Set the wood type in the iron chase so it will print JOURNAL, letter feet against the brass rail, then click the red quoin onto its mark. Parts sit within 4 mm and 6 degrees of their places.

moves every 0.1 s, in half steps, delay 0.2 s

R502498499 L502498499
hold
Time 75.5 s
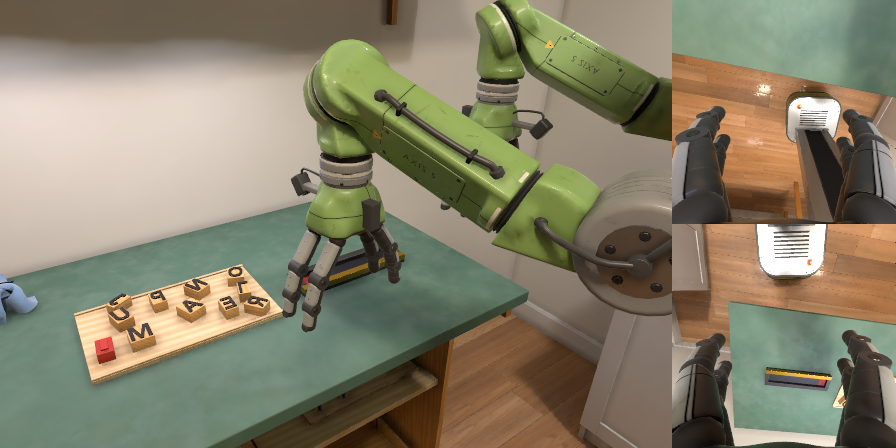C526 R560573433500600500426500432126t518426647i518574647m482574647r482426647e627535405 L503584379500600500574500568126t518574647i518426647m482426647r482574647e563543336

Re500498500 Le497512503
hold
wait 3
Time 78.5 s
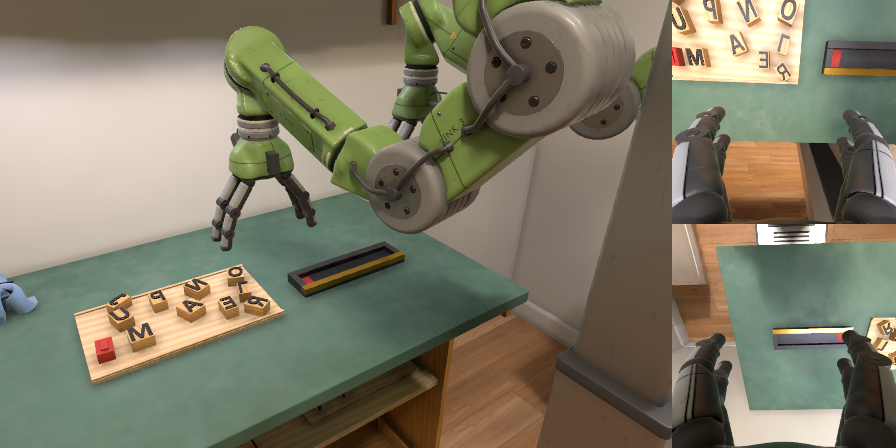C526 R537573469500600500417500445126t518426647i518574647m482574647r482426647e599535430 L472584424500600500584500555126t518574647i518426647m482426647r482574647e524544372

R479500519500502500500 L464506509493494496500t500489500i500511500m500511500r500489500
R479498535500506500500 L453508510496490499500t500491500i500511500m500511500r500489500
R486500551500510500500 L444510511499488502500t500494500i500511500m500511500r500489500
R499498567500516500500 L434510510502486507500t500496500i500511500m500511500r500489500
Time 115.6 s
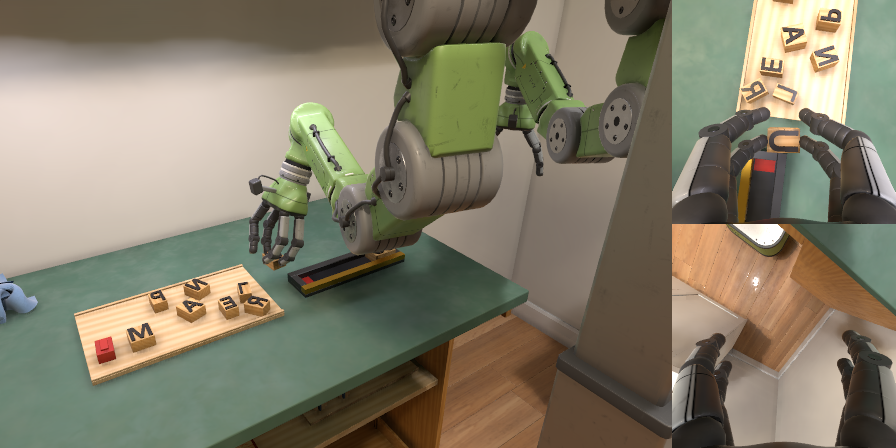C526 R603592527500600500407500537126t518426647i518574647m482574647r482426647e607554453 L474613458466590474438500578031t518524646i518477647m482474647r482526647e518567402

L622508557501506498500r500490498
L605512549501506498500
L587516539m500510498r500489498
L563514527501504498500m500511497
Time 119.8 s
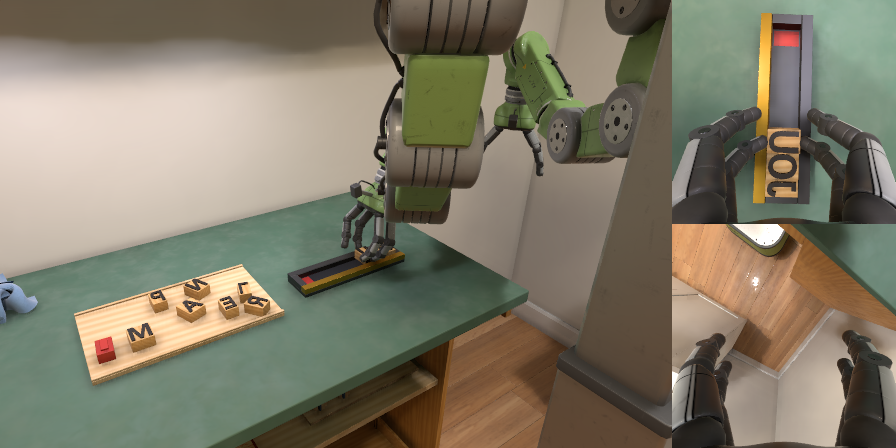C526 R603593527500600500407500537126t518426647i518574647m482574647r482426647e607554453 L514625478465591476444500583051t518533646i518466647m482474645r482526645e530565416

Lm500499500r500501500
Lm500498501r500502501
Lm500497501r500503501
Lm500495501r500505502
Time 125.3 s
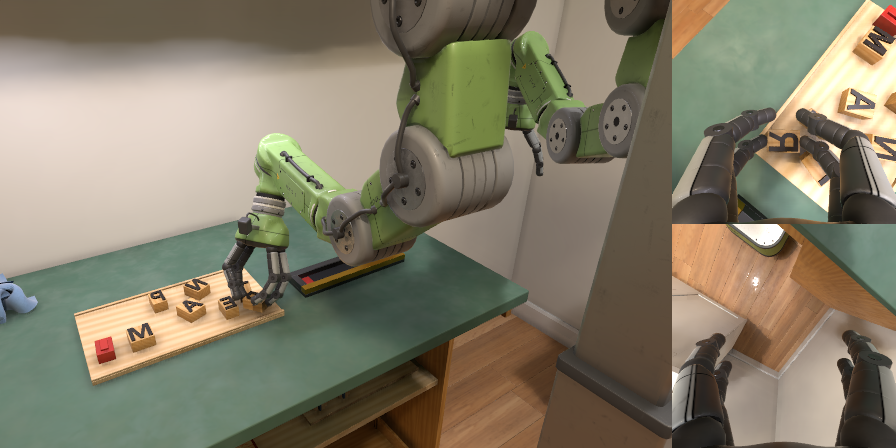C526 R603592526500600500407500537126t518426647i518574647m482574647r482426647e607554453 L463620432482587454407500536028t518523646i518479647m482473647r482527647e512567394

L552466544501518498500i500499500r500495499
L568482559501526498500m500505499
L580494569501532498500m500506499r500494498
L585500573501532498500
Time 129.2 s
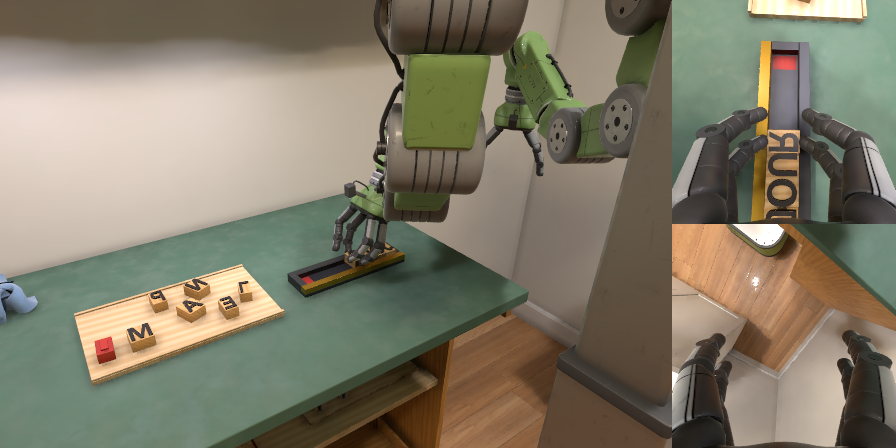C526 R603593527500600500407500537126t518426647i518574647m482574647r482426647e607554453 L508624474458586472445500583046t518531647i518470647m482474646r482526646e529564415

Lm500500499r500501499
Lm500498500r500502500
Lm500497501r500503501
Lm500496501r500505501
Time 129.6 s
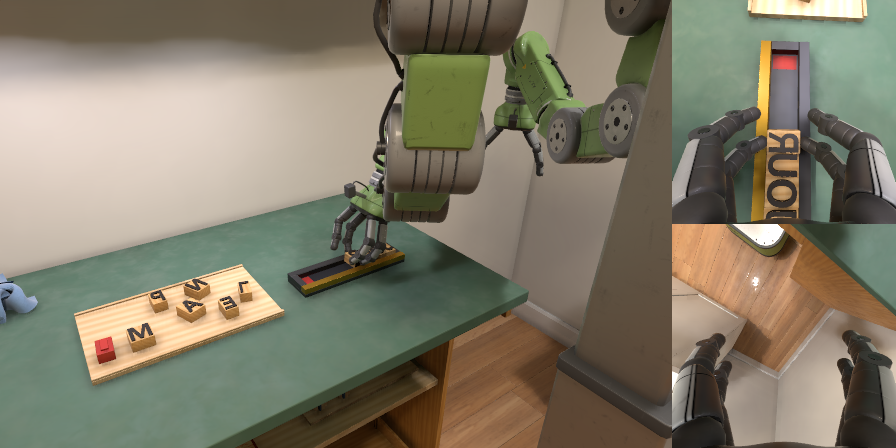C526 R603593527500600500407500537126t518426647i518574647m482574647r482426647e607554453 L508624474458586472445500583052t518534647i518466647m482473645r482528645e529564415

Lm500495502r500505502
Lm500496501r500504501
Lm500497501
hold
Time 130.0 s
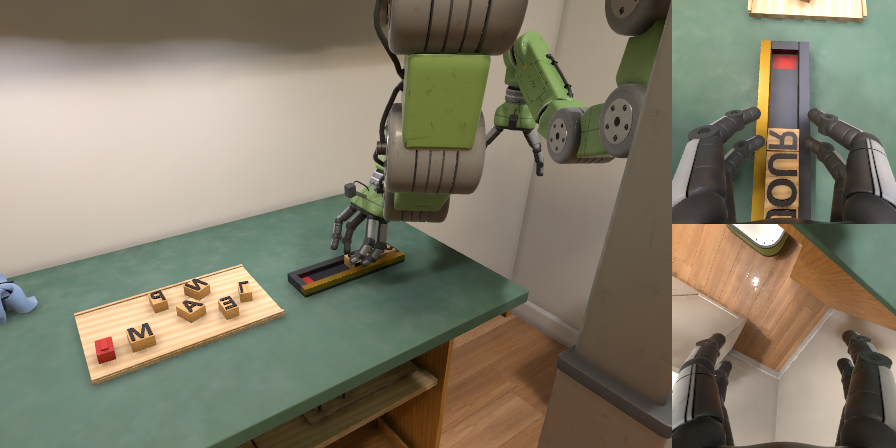C526 R603593527500600500407500537126t518426647i518574647m482574647r482426647e607554453 L508624474458586472445500583052t518534647i518466647m482469646r482532646e529564415

L500498497t500498500i500503500m500501500r500498500
L500488497t500496499i500506499m500506499r500494499
L498478496t500490498i500514497m500514497r500486497
L486464491501498498500t500486497i500521495m500521495r500480495
L472456487501496498500t500502501i500497501m500496501r500504501
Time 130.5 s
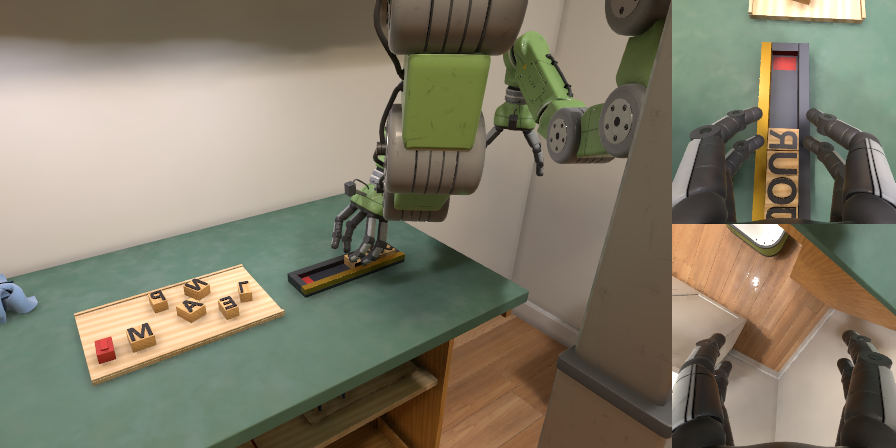C526 R603593527500600500407500537126t518426647i518574647m482574647r482426647e607554453 L508622474458586472445500583042t518530646i518471646m482473646r482528646e529564414

L447460479501492498500
L421470470501486498500r500513503
L396484463504482498500
L382496457504482498500i500498500
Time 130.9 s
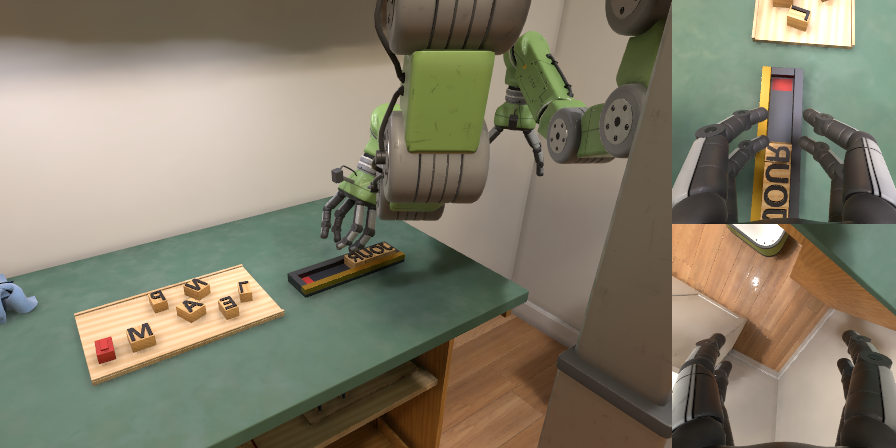C526 R603593526499600500407500537126t518426647i518574647m482574647r482426647e607554453 L497614470461588471440500580044t518531647i518471647m482471646r482530646e525562411

L375500453503480497500
L375498453503480497500
L377500454501480498500
L377502454503480500500
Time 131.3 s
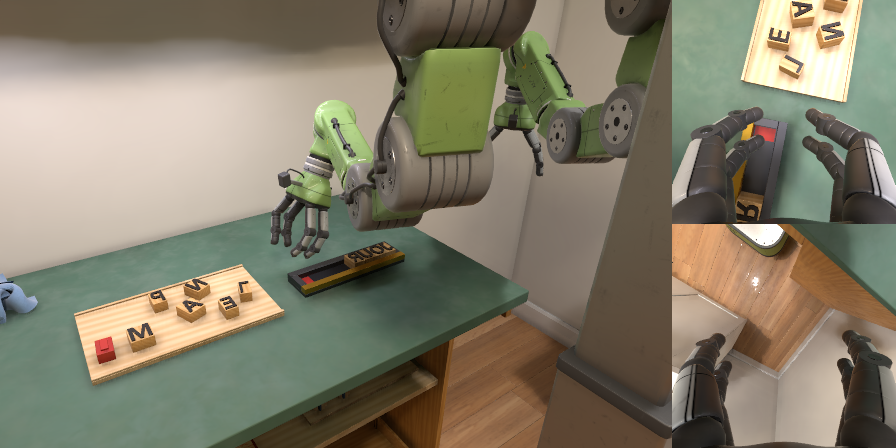C526 R603592527499600500407500537126t518426647i518574647m482574647r482426647e607554453 L475614462468589469430499571047t518531647i518469647m482469646r482531646e517563408

L375506456503480500500
L378510456503480500500
L391514462501482498500
L410516467501486498500
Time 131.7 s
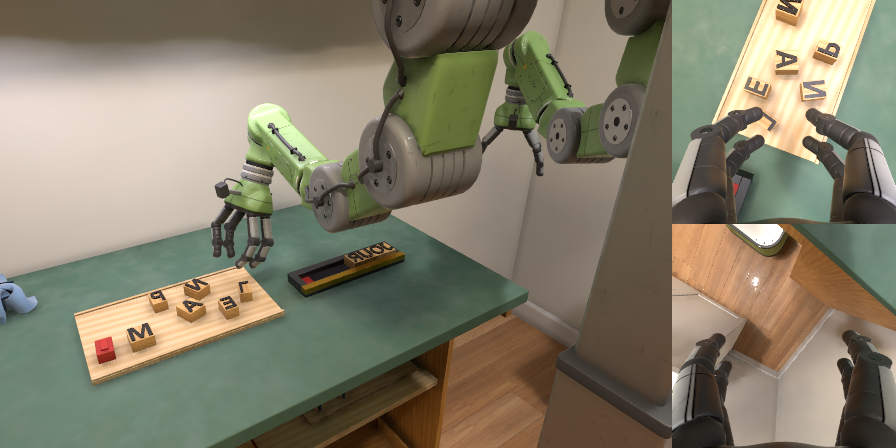C526 R603592527499600500407500537126t518426647i518574647m482574647r482426647e607554453 L448615453474590466420500560047t518531647i518469647m482469646r482531646e505563407

L438512477502490501500
L463506485502494501500
L485502493
L497500497500500503500
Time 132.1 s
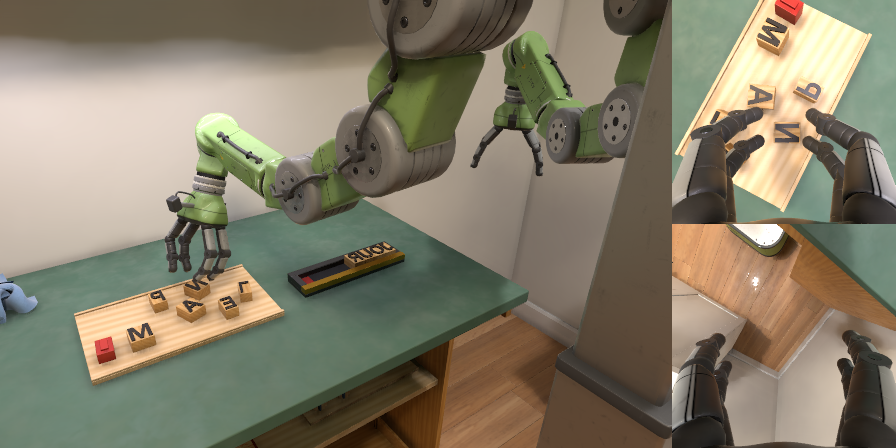C526 R603592526500600500407500537126t518426647i518574647m482574647r482426647e607554453 L431618446479591464414501551047t518531647i518469647m482469646r482531646e494560409

L500498500500500503500
hold
hold
hold
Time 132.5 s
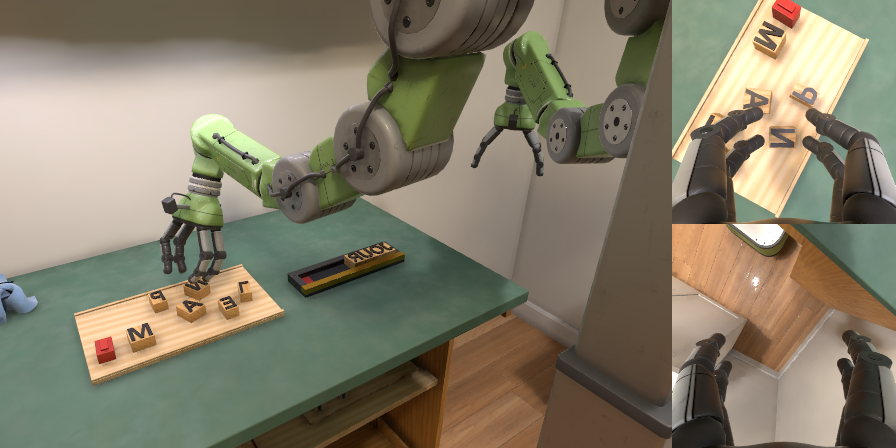C526 R603592526500600500407500537126t518426647i518574647m482574647r482426647e607554453 L430618446479591464414500551047t518531647i518469647m482469646r482531646e493560409

hold
hold
L503498497
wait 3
L503506500
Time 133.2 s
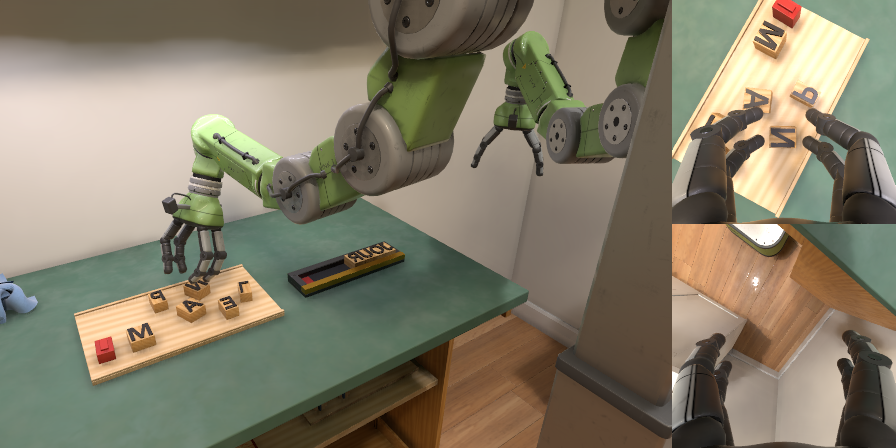C526 R603592526500600500407500537126t518426647i518574647m482574647r482426647e607554453 L430618446479591464414500551047t518531647i518469647m482469646r482531646e493560409

L504514498
L504522498
L503528497
L503526497
L503518497
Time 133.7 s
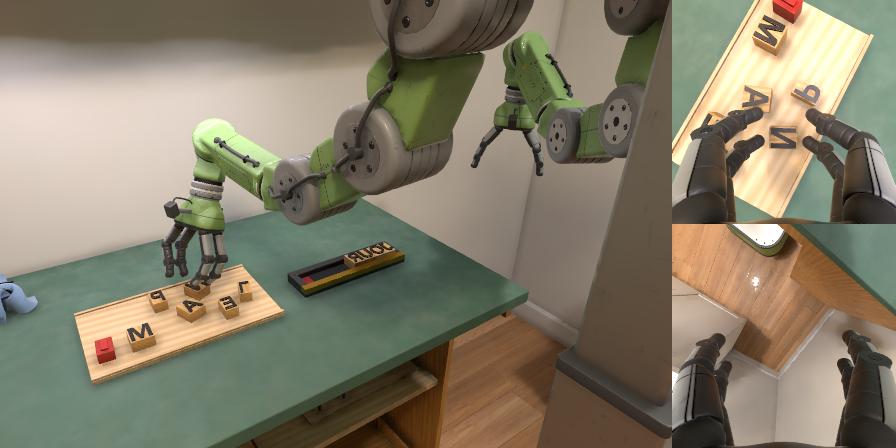C526 R603592526500600500407500537126t518426647i518574647m482574647r482426647e607554453 L431622446479591464414500551047t518531647i518469647m482469646r482531646e493561409

L501508498
hold
hold
hold
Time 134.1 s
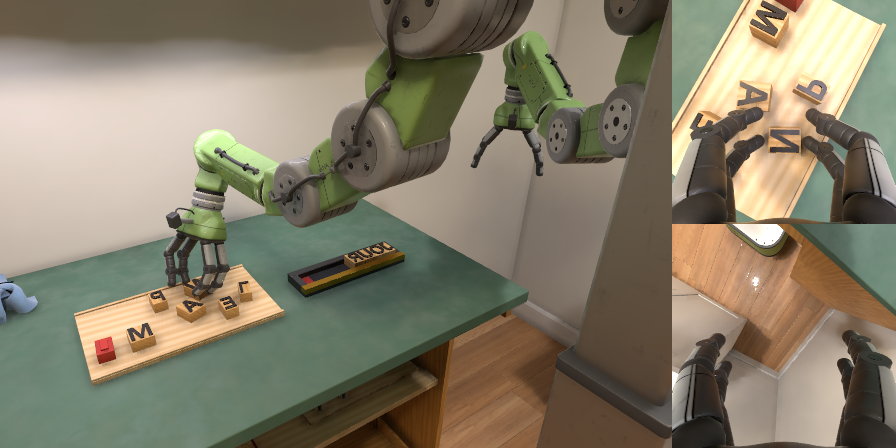C526 R603592526500600500407500537126t518426647i518574647m482574647r482426647e607554453 L431626446479591464414500551047t518531647i518469647m482469646r482531646e493561409

Lt500495500i500505500m500505500r500495500
hold
Lt500495500i500505500
Lt500499500i500501500m500501500r500499500
Lt500494498i500509498m500508498r500492498
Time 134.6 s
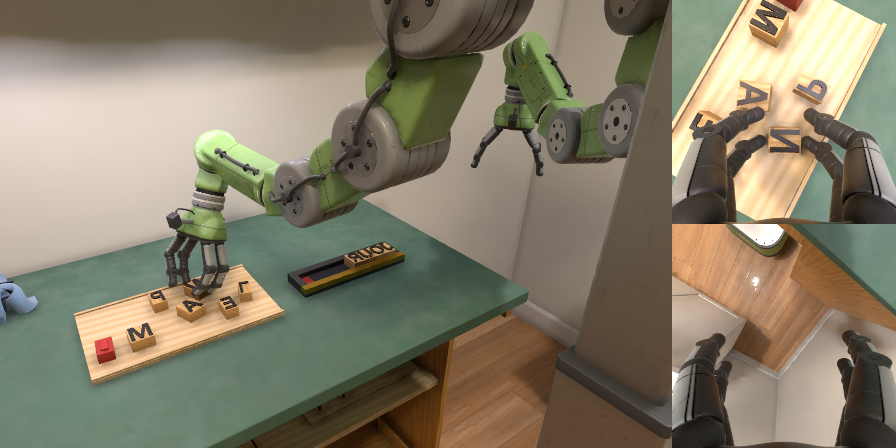C526 R603592526500600500407500537126t518426647i518574647m482574647r482426647e607554453 L431626446479591464414500551040t518528647i518472647m482472646r482528646e493561409

Lt500487496i500518494m500519494r500482494
Lt500482493i500526490m500527490r500473490
Lt500488496i500518493m500524492r500476492
L500492497t500509504i500488505m500501501r500498501
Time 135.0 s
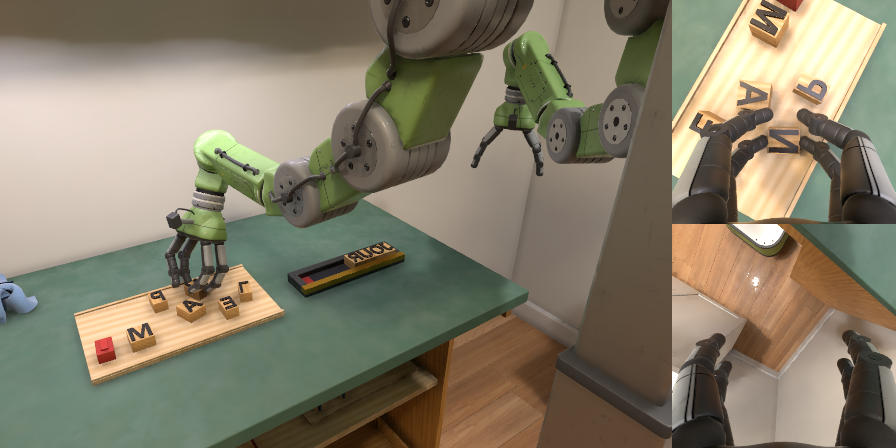C526 R603592526500600500407500537126t518426647i518574647m482574647r482426647e607554453 L431626446479591464414500551018t518518644i518484644m482475646r482526646e494561409

L500482497
L503466500m500502501r500498501
L512452502i500492502m500504500
L529452506500504500500r500496500
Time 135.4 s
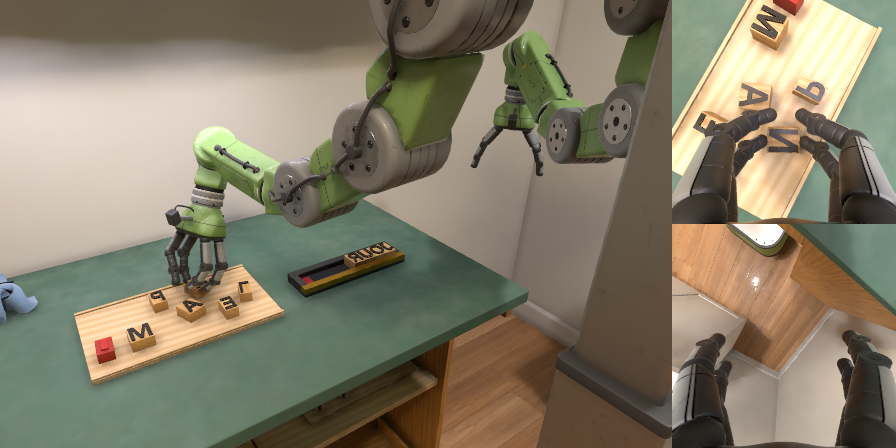C526 R603592526500600500407500537126t518426647i518574647m482574647r482426647e607554453 L431623446478591464414500551025t518522646i518481646m482473647r482526647e494561409

L551460514500508500500m500505499
L575474523498514499500m500505499r500495499
L598488529500518497500m500506499r500494499
L610498534501520498500
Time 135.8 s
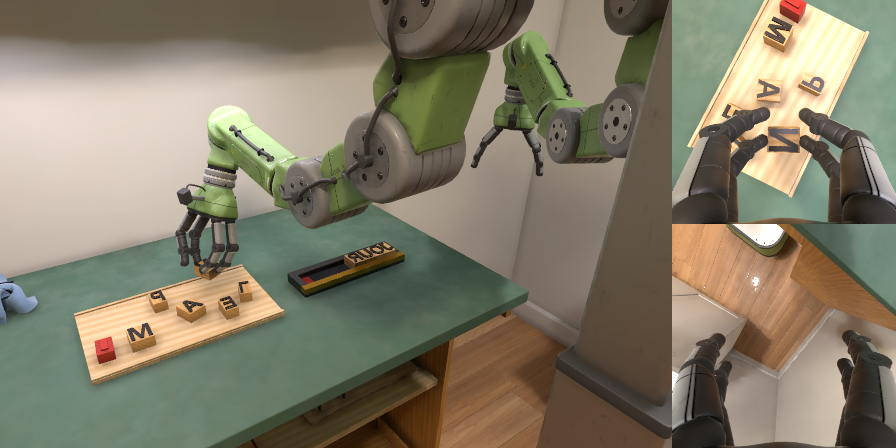C526 R603592526500600500407500537126t518426647i518574647m482574647r482426647e607554453 L439614449477591465416499555031t518524647i518476647m482474648r482527648e498561408

L615500536500520500500m500506498r500493498
L618502536498520499500m500507498
L617502535498522499500r500493498
L615504536498522499500r500493498
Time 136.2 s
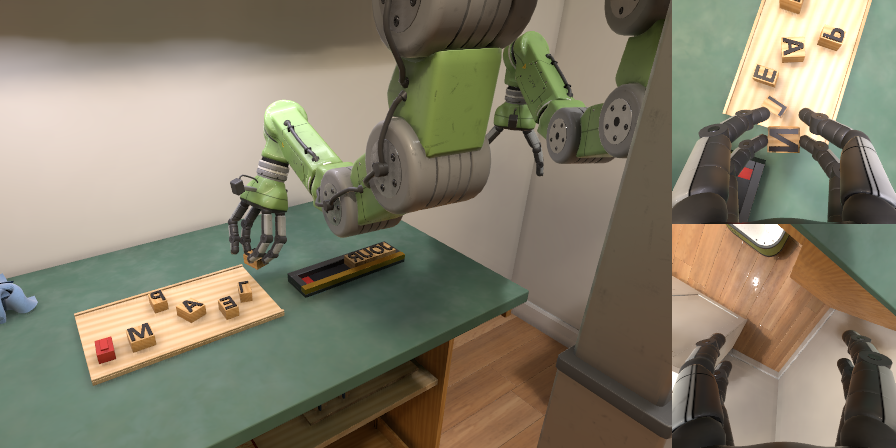C526 R603592526500600500407500537126t518426647i518574647m482574647r482426647e607554453 L462613457472591470425499567031t518524647i518476647m482474647r482526648e509564405

L615510536498520499500m500508498r500492498
L610514534500518500500
L598516530501518498500
L576516522500514497500m500509497r500491497
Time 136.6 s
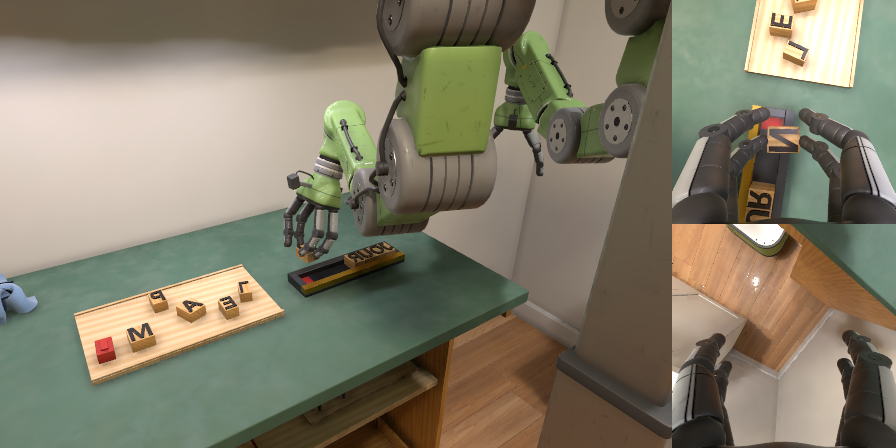C526 R603592527500600500407500537126t518426647i518574647m482574647r482426647e607554453 L487615465467590473437500577031t518524647i518476647m482474647r482526647e519565405

L548512514500508497500
L526506506501504498500m500510497
Lr500490497
hold
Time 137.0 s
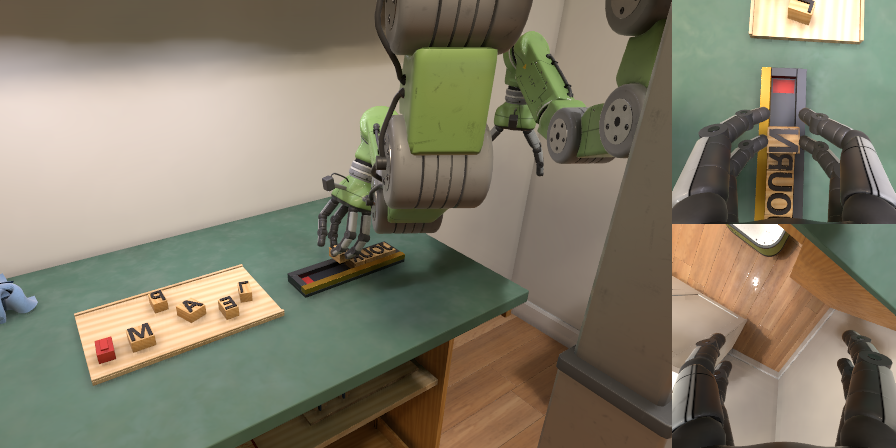C526 R603593527500600500407500537126t518426647i518574647m482574647r482426647e607554453 L501618470465591476444500583031t518524647i518476647m482474647r482526647e525565407

L498500499500500500500m500511497
Lr500489497
L500498497
Lm500512497
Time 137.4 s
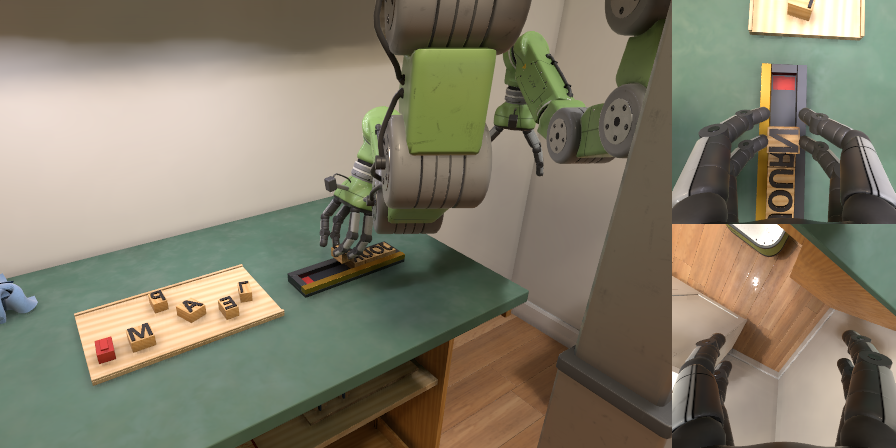C526 R603592526500600500407500537126t518426647i518574647m482574647r482426647e607554453 L501618470465591476444500583031t518524647i518476647m482474647r482526647e525565408

hold
Lr500488497
Lm500513497
hold
Lr500487497
L500500497m500513496
L500504497m500514496
L498510496
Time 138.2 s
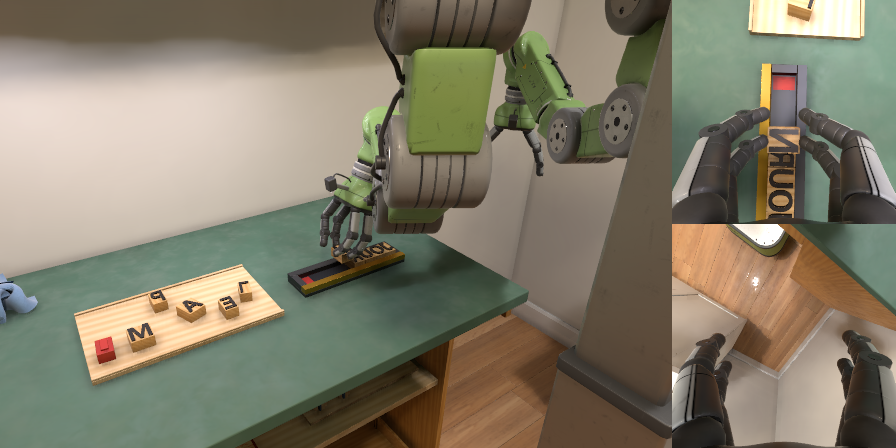C526 R603593527500600500407500537126t518426647i518574647m482574647r482426647e607554453 L501618470465591476444500583031t518524647i518476647m482474647r482526647e525565407

L498514496r500486496
L501518496m500514496
L503518497r500485496
L501516498m500515496
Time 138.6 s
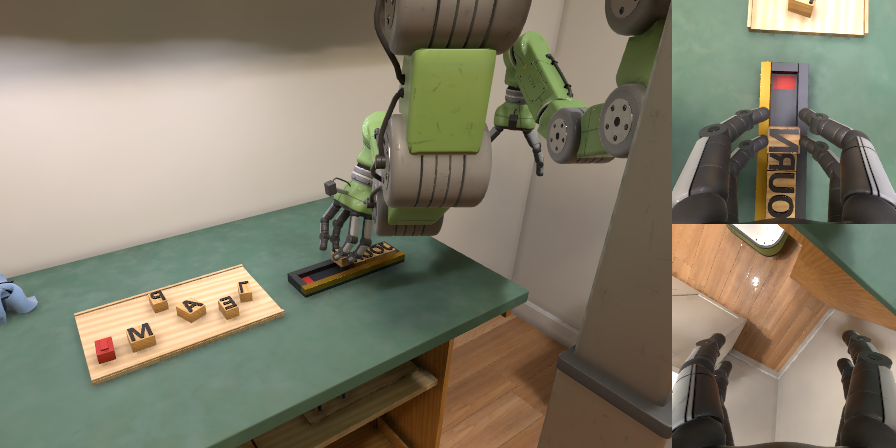C526 R603592527500600500407500537126t518426647i518574647m482574647r482426647e607554453 L501621470465591476444500583031t518524647i518476647m482475647r482526647e525566407

L501514498
L503508500r500485496
L503504500r500484496
Lm500516496
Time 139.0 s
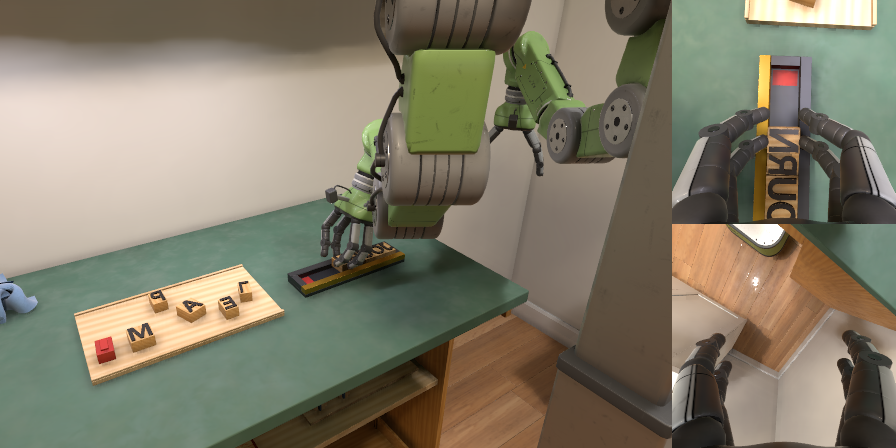C526 R603593527500600500407500537126t518426647i518574647m482574647r482426647e607554453 L502624470465590476444500583031t518524647i518476647m482475647r482526647e525567407

hold
Lm500516495r500484495
Lr500483495
Lm500517495
Lt500503500i500497500m500515496r500485496
Lt500508500i500492500m500509497r500492497
Lt500510500i500490500m500505497r500495497
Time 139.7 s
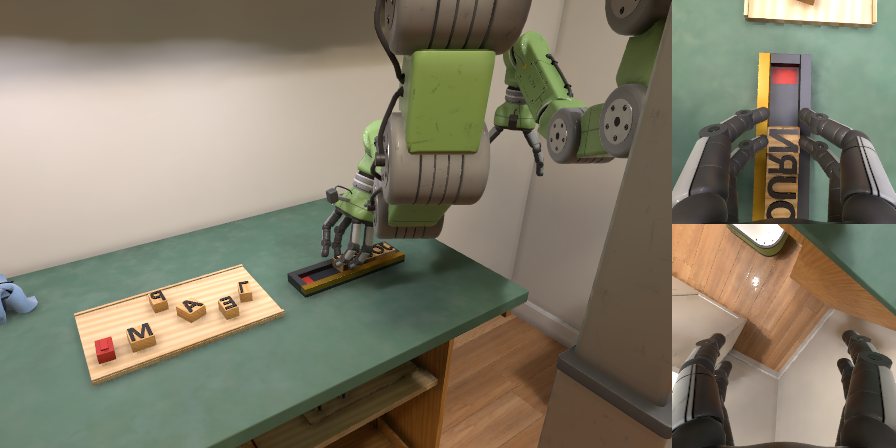C526 R603592527500600500407500537126t518426647i518574647m482574647r482426647e607554453 L502624470465591477444500583031t518524647i518476647m482475647r482525647e525567408

Lm500503497r500497497
Lm500502498r500498498
Lm500501499r500499499
L501498498m500500499r500501500
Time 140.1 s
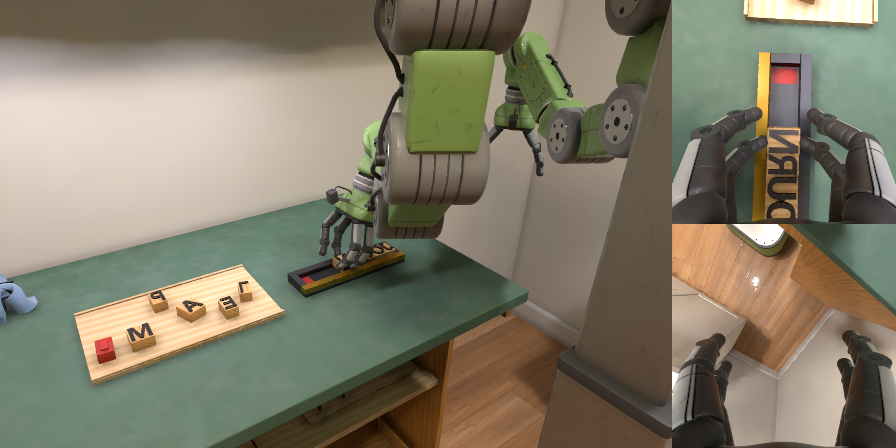C526 R603593527500600500407500537126t518426647i518574647m482574647r482426647e607554453 L502625470465591476444500583050t518533647i518467647m482474645r482526645e525567408

Lm500498500r500502500
Lm500497501r500503500
Lm500496501r500504500
Lm500495502r500505502
Lm500495501r500504501
